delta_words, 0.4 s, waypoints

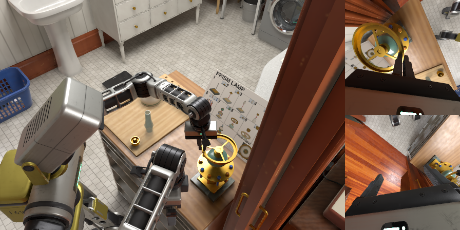R -8 752 344, 0 100 0, -5 0 100, 110. L 108 882 617, 12 99 -1, -99 12 8, 5. Base. Camera 1151, 0 75 66, 100 0 0

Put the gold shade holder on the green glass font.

R right 0 L down 11 tipaway 0 close 4 B500500500
